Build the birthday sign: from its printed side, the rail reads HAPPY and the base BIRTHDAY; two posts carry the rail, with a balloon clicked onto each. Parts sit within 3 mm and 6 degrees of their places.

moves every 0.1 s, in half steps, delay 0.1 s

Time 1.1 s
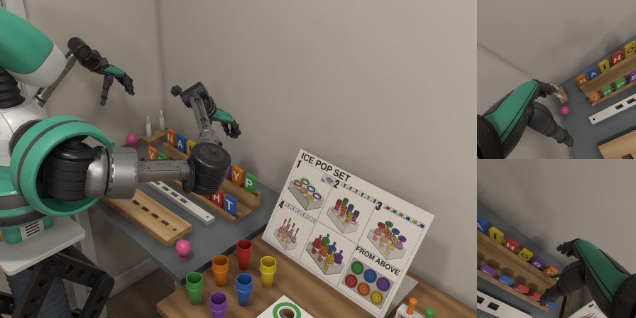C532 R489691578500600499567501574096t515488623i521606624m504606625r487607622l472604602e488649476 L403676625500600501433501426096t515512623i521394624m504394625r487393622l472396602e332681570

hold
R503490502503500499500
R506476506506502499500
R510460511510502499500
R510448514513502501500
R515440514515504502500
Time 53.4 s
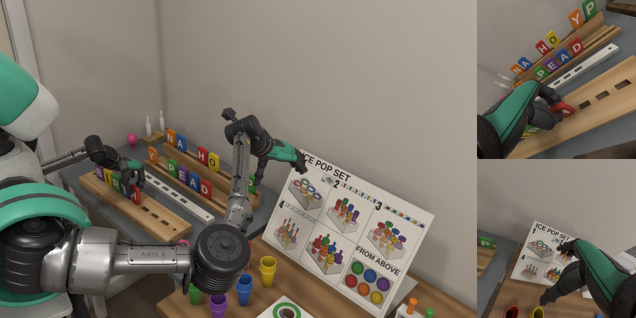C532 R531671504504599515586489550096t515488623i521606624m504606625r487607622l472604602e498644400 L425726560501600500436501423007t515464624i524443625m506442625r490457556l478458551e333690504

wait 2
L500506500e496496502
L500512500t502490497i498506498m500506498
Lt501496499i499502499m500502499
Lt500501500i500499500m500499500
Lt500501500i501498500m500498500
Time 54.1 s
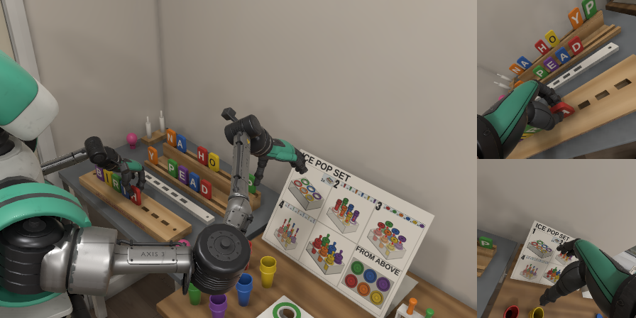C532 R531671504504599516586488550096t515488623i521606624m504606625r487607622l472604602e498644400 L425727560501600500436501423008t515465624i524442625m506442625r490457556l478458551e332689504

Lt500502500i501498500m500498500
Lt500502500i500498500m500497500
Lt500505500i500494500m500494500r500501501l500501501
Lt500505500i499494500r500501504l500500503
Lt500504500l500501504
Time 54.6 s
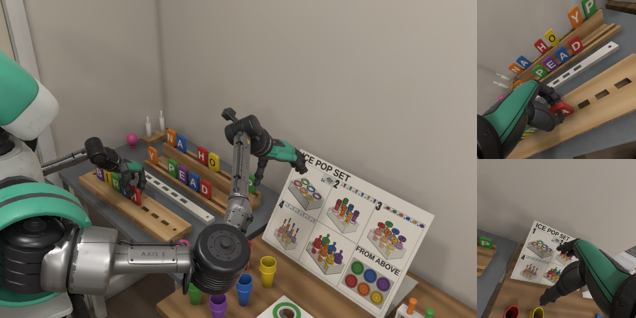C532 R531671504504599515586489550096t515488623i521606624m504606625r487607622l472604602e498644400 L425728560501600500436501423018t515469624i524437625m506436625r490458557l478459552e332689504

L500500500t500503500m500498500r500501507
L500498500i500499500l501502504
L500486500r500501505
L500470500l501501503
L500456500
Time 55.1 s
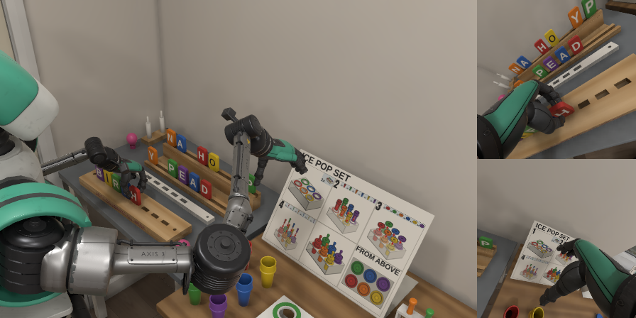C532 R531671504504599515586489550096t515488623i521606624m504606625r487607622l472604602e498644400 L425726560501600500436501423024t514473624i524434625m506433625r490460565l479461558e332689505

L506450502l500500502
L541460510500502500500
L578474519500504500500
L604488526500504500500
L610496528500504500500
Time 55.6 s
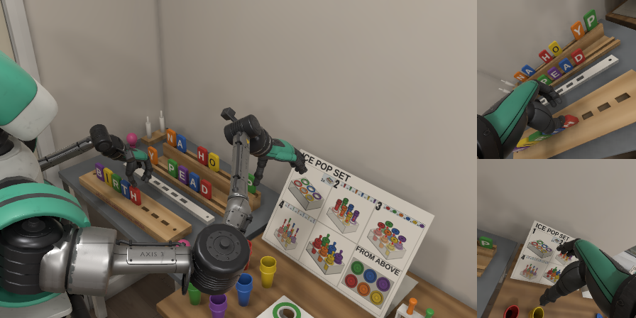C532 R530671504504599515586488550096t515488623i521606624m504606625r487607622l472604602e498644400 L433717562501600500435501424025t514473624i524434625m506433625r490460566l479461560e339690512

L613500527500504500500
L612500526500504500500
L612498526500504500500
L610500525
L608504524501504498500
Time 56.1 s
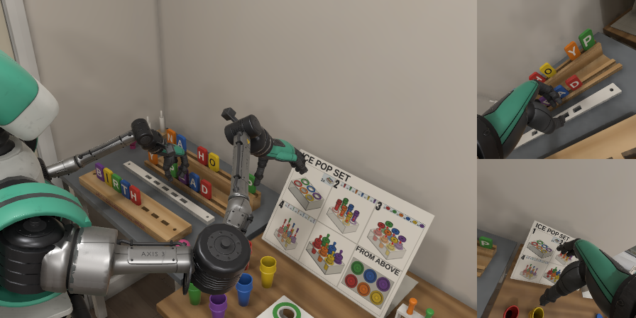C532 R531671504504599515586488550096t515488623i521606624m504606625r487607622l472604602e498644400 L460717569500600500433499426025t514473624i524434625m506433625r490460566l479461560e367690522

L599508523501504498500
L570516516
L538522508501502498500
L512518500
hold
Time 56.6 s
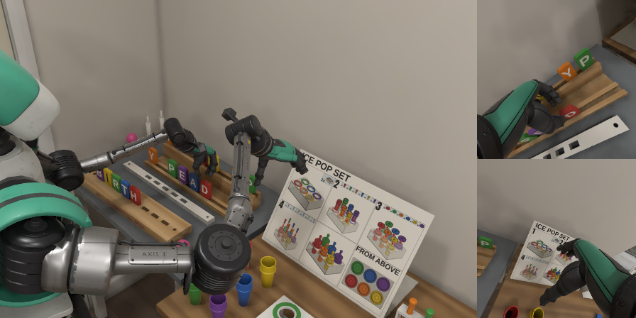C532 R531671504504599515586489550096t515488623i521606624m504606625r487607622l472604602e498644400 L481719574499600500431499428025t514473624i524434625m506433625r490460566l479461560e386686524

L498502499
hold
hold
L498516499
L498532499
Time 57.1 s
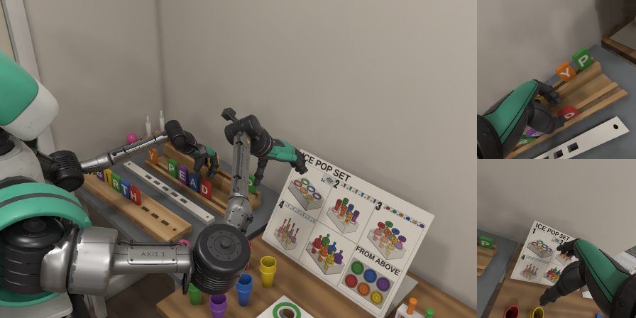C532 R531671504504599515586489550096t515488623i521606624m504606625r487607622l472604602e498644400 L481721574500600500431500428025t514473624i524434625m506433625r490460566l479461560e386686523

L497542498
L498536499
L500522500
L500508500
hold
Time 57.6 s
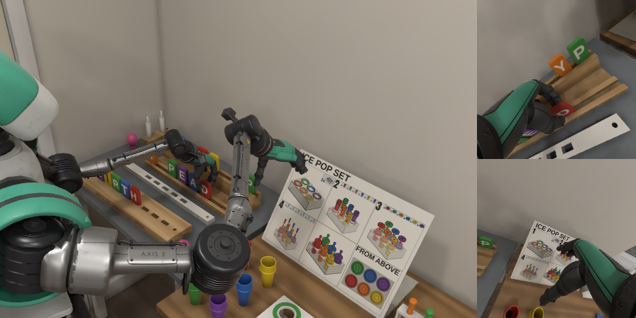C532 R531671504504599515586489550096t515488623i521606624m504606625r487607622l472604602e498644400 L481729574500600500431500428025t514473624i524434625m506433625r490460566l479461560e386688522

Lt501498500i500502500m500502500
Lt501496500i500504500m500504500
Lm500504500
L500500500t500496500i500504500m500504500
Lt500497500i500504500m500504500
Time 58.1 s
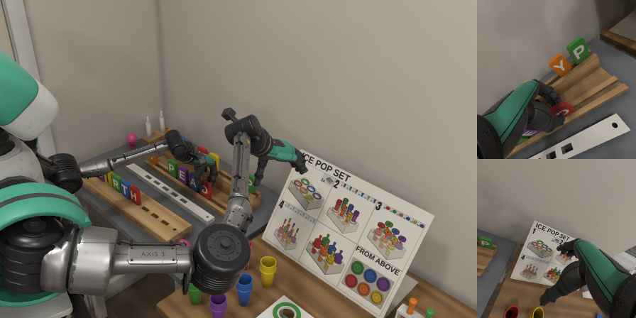C532 R531671504504599515586489550096t515488623i521606624m504606625r487607622l472604602e498644400 L481729574500600500431500428016t515469624i524438625m506437625r490460566l479461560e386688522

Lt500497500i500504500m500504500
Lt500497500i500504500m500504500
Lt500497500i500504500m500504500
Lt500501500i500505500m500505500
Lt500497499i499501499m500501499
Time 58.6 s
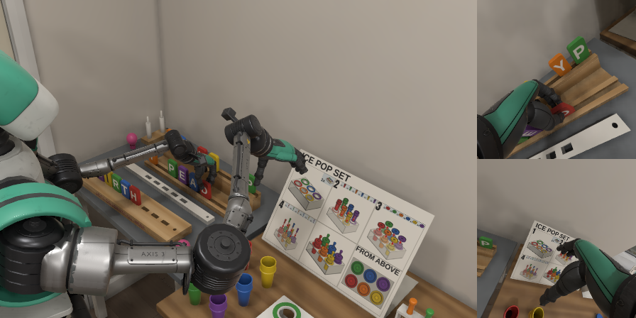C532 R531671504504599515586489550096t515488623i521606624m504606625r487607622l472604602e498644400 L481729574500600500431500428010t515467624i524442626m506442625r490460566l479461560e386688522

Lt501490497i499502498m500502498r500500498l500500498
Lt501483495i499504498m500504498r500500497l501500497
L500498500i499506498m499506497
L500484500i499508498m499507497r500500497l501499497
L500466500r500500497
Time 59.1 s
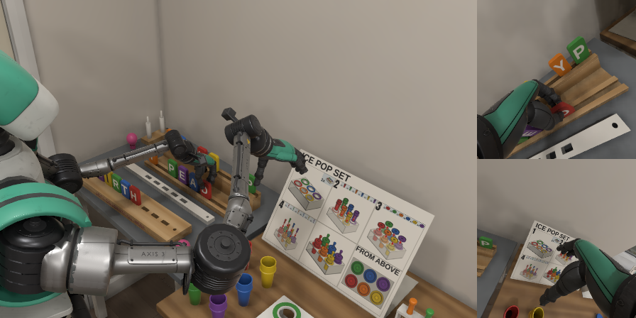C532 R531671504504599515586489550096t515488623i521606624m504606625r487607622l472604602e498644400 L481728574500600500431500428007t515465624i524442625m506442625r490460563l479461557e386688522

L500442500l500500498
L496424500r500500497l500500498
L481412493
L459416483499498502500r500499497l500499498
L427448470
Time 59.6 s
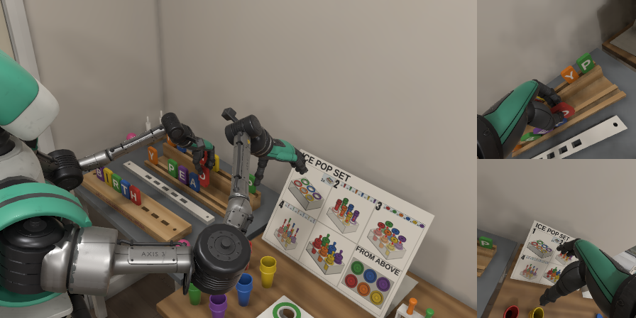C532 R531671504504599515586489550096t515488623i521606624m504606625r487607622l472604602e498644400 L478712573500600500431500428007t515465624i524443625m506442625r491460559l479460554e385686524

L401478458499498502500
L388498452499498502500r499499499l500499498
L385502453499496502500
L390508454
L399516454t502486495r500499499
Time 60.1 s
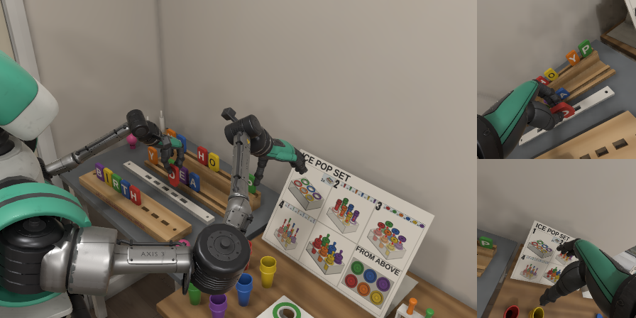C532 R531671504504599515586489550096t515488623i521606624m504606625r487607622l472604602e498644400 L451708561500600500433501426007t515465624i524443625m506442625r490458557l478458551e358691520

L416528456499498502500
L435542461e423498461
L452548467
L463548476
L478538486
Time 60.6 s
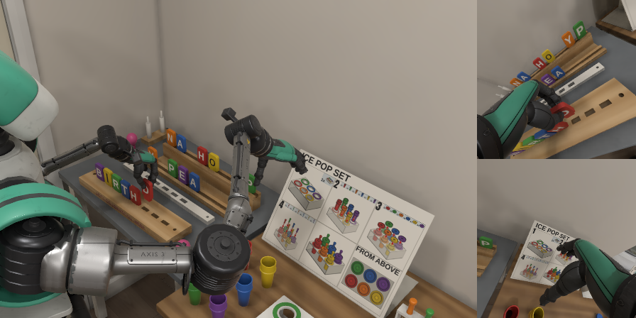C532 R531671504504599515586489550096t515488623i521606624m504606625r487607622l472604602e498644400 L435717552500600500433500426007t515465624i524443625m506442625r490458556l478458551e340691510

L489528495
L498514499
hold
hold
hold
hold
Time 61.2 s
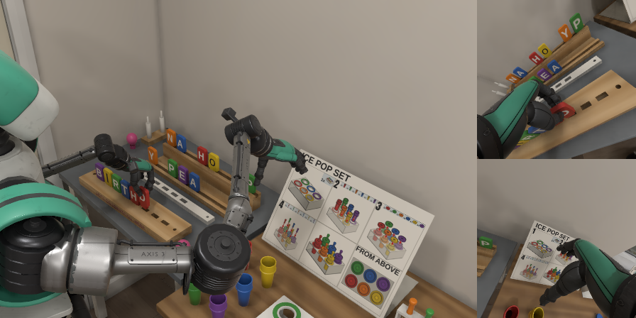C532 R531671504504599515586489550096t515488623i521606624m504606625r487607622l472604602e498644400 L434721551500600500433500425007t515465624i524443625m506442625r490458556l478458551e338691508

L499502502499498497500
L499504502499498494500
L499508502
L500508500499500497500i498508497r500499499
L500508500
L500506500
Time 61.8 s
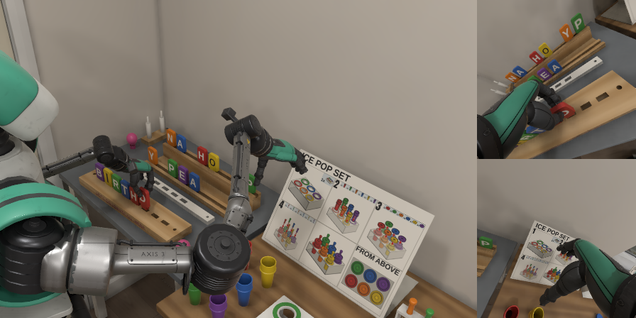C532 R531671504504599515586489550096t515488623i521606624m504606625r487607622l472604602e498644400 L434722552502600499434501425007t515465624i524443625m506442625r490457556l478458551e337691507

L500506500
L502508501
L500510500
L500510500
L498508499
